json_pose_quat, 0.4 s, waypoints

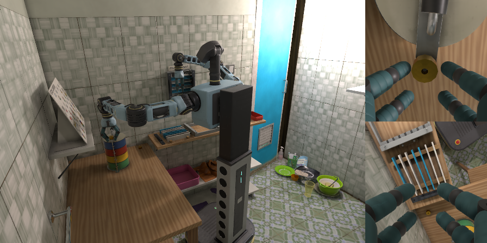R 404 -20 450, 0 0 -100, -80 60 1, 22, tips 19 -19 131, 19 19 131, -19 19 131, -19 -19 131. L 401 539 256, 0 0 -100, -43 -90 0, 31, tips 19 23 131, 19 -24 131, -19 -22 131, -19 22 131. Base. Camera -807 987 817, 71 -60 -37, -66 -75 -5
{"right": {"position": [0.404, -0.020, 0.450], "rotation": [0.002, 0.450, -0.893, -0.002], "gripper": 0.022, "thumb": [0.019, -0.019, 0.131], "index": [0.019, 0.019, 0.131], "middle": [-0.019, 0.019, 0.131], "ring": [-0.019, -0.019, 0.131]}, "left": {"position": [0.401, 0.539, 0.256], "rotation": [0.000, 0.975, -0.220, 0.001], "gripper": 0.031, "thumb": [0.019, 0.023, 0.131], "index": [0.019, -0.024, 0.131], "middle": [-0.019, -0.022, 0.131], "ring": [-0.019, 0.022, 0.131]}, "base": [0.000, 0.000, 0.000]}

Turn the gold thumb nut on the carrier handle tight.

{"right": {"rotation": [0.001, 0.448, -0.894, -0.002], "gripper": 0.023, "thumb": [0.019, -0.020, 0.131], "ring": [-0.019, -0.020, 0.131]}, "left": {"position": [0.403, 0.522, 0.256], "rotation": [0.000, 0.966, 0.259, -0.001], "thumb": [0.019, 0.023, 0.132], "middle": [-0.019, -0.023, 0.131], "ring": [-0.019, 0.022, 0.130]}}
